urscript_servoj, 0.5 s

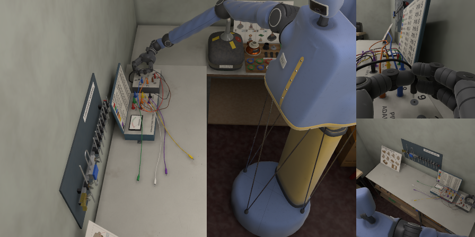R joints 21 65 -51 60 9 68 153, 761 -650 921, 60 80 -4, 80 -60 0, 0, tips 0 -13 159, 15 3 160, -15 11 161. Torso joints 860. Base. Camera 898 1048 2503, -14 -62 -77, -97 24 -2
servoj([0.3692, 1.1346, -0.8881, 1.0511, 0.1514, 1.1824, 2.6668])
rq_move(255)
set_thumb([0.000, -0.013, 0.159])
set_index([0.015, 0.003, 0.160])
set_middle([-0.015, 0.011, 0.161])
set_torso([0.860])
set_base([0.000, 0.000, 0.0000])

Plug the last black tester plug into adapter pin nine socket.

servoj([0.3789, 1.1313, -0.9023, 1.0427, 0.1497, 1.1814, 2.6526])
set_thumb([0.000, -0.002, 0.153])
set_index([0.015, -0.005, 0.155])
set_middle([-0.015, 0.002, 0.156])
